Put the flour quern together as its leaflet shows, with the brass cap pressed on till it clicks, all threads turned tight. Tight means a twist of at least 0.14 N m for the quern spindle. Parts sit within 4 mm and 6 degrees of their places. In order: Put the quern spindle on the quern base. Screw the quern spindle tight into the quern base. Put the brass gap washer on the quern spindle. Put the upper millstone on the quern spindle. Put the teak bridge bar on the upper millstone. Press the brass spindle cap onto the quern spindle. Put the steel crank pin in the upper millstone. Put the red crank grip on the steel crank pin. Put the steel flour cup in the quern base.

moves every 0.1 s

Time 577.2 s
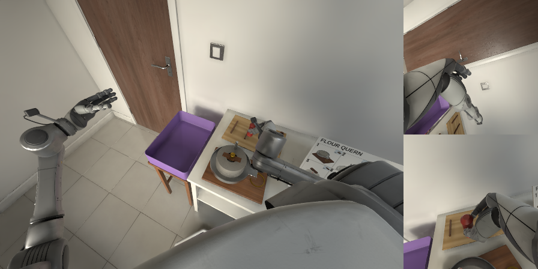C552 R558641366465577554584499554010t516533634i518570635m507549567r489546561e621617270 L414593363590483540534471410104t509510633i525388635m507387635r489387631e398630243

R463477473500492500500e489509509
R464485475500491501500e489509507
R473498481499492501500e493506502
R485511489499494500500e498502496
R495513495500496500500e501499494
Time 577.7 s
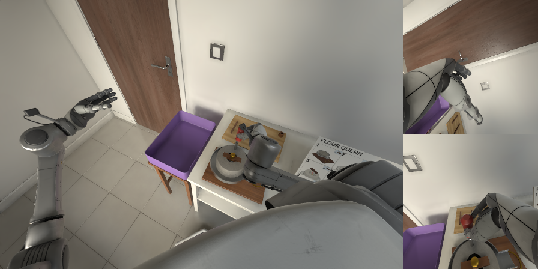C552 R543637356459577549576500565010t516533634i518570635m507549567r489546561e617621272 L414593363590483540534471410104t509510633i525388635m507387635r489387631e398630243

R499507498e502499497
hold
hold
hold
R499501499
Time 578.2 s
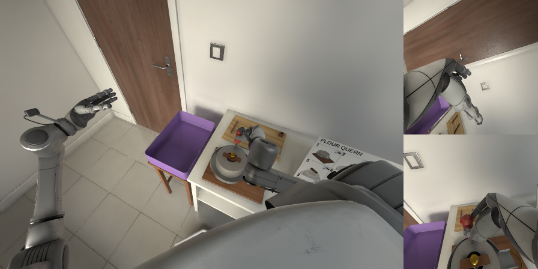C552 R543639356458577548575500566010t516533634i518570635m507549567r489546561e618620270 L414593363590483540534471410104t509510633i525388635m507387635r489387631e398630243

R499503498499500501500
R499504498
R500504499
R500505499
R500505499
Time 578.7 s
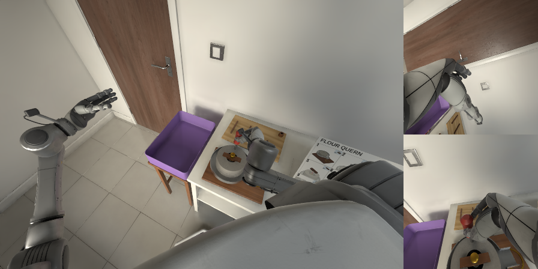C552 R542642356457577547575501566010t516533634i518570635m507549567r489546561e617621269 L414593363590483540534471410104t509510633i525388635m507387635r489387631e398630243

R500505499
R500504499
R500504499500500500500
R501505498
R501505498
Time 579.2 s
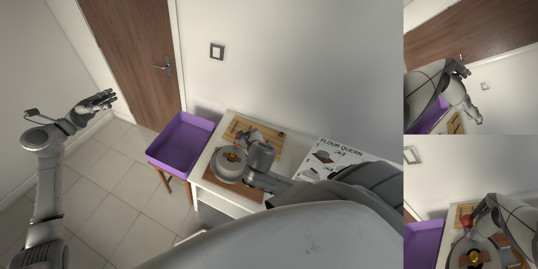C552 R543645355457577547575501566010t516533634i518570635m507549567r489546561e617621268 L414593363590483540534471410104t509510633i525388635m507387635r489387631e398630243

R500505499
R499505499e500500503
R500505499
R500504499
R500504499
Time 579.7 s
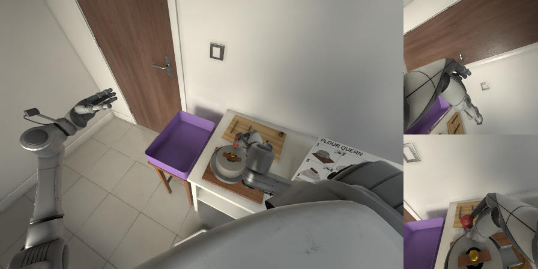C552 R542648356457577547575501566010t516533634i518570635m507549567r489546561e617621268 L414593363590483540534471410104t509510633i525388635m507387635r489387631e398630243

R500505498
R500505498
R500505499
R500505499
R501505499
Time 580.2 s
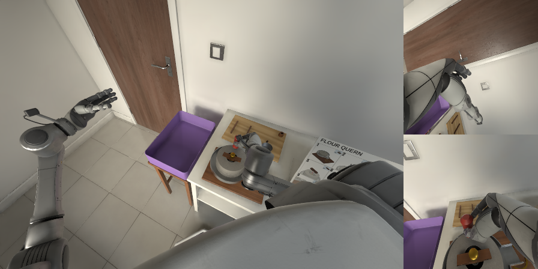C552 R543651356457577547575501566010t516533634i518570635m507549567r489546561e617622266 L414593363590483540534471410104t509510633i525388635m507387635r489387631e398630243

R501505498
R500504499
R499504499
R500505499
R500505499
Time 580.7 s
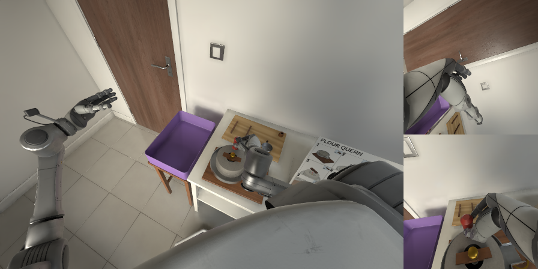C552 R543654356457577547575501566010t516533634i518570635m507549567r489546561e616622265 L414593363590483540534471410104t509510633i525388635m507387635r489387631e398630243

R500504499
R500504499e500499502
R501503498
R500501499
R500500499
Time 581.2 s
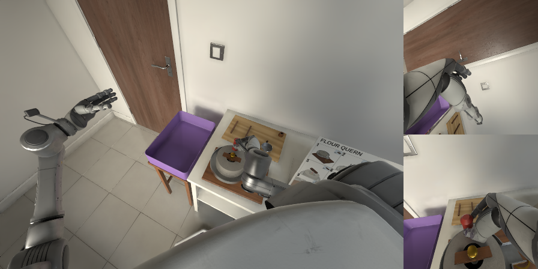C552 R543656356457577547575501566010t516533634i518570635m507549567r489546561e616622265 L414593363590483540534471410104t509510633i525388635m507387635r489387631e398630243

hold
Rt506527490i503474490
Rt503513496i501487496
Rt500499500i501500500
R500500499500501500500i501500500
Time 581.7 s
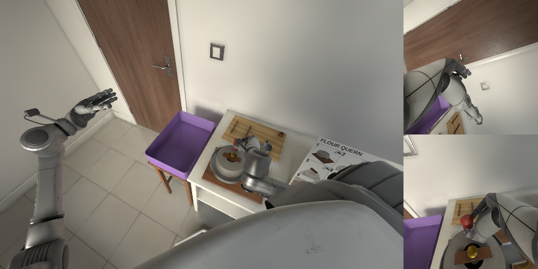C552 R543656356457577547575501566013t515532634i518571636m507549567r489546561e616622265 L414593363590483540534471410104t509510633i525388635m507387635r489387631e398630243

Ri500501500
Rt500500499
Rt500499500i500501500
R502493496t499495500i500505500m500500501r500500501
R506483492500499500500t498489500i499510500m500499506r500498505
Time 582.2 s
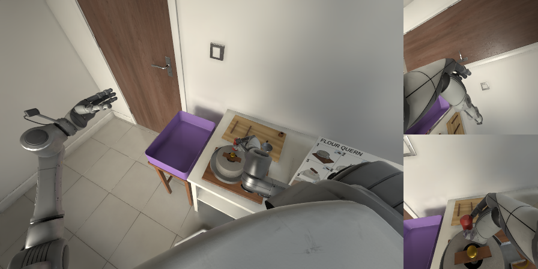C552 R543654355458577547576501565018t515528634i518575636m507549568r489546561e616623264 L414593363590483540534471410104t509510633i525388635m507387635r489387631e398630243

R508475490t499492500i499507500m500498508r500497507e512489501
R509471490499500500500i499503500m500498508r500498507e512489504
R518478495498501499500i499499500m500500506r500499505e514486502
R531492503498502497500m500500504r500500503e520479498
R541507510498502497500i500499500r500500502e523474494
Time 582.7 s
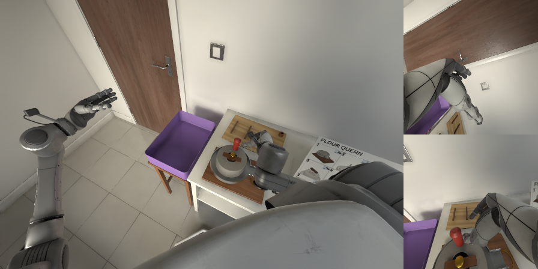C552 R554645354460579546576501565026t514521634i516580636m507547579r489543570e625614264 L414593363590483540534471410104t509510633i525388635m507387635r489387631e398630243

R544520513498502498500m500500502e520476491
R545527514498502498500e516480491
R545528514498502497500e512483494
R544528514498502497500e509486496
R544529514498502497500e507489498
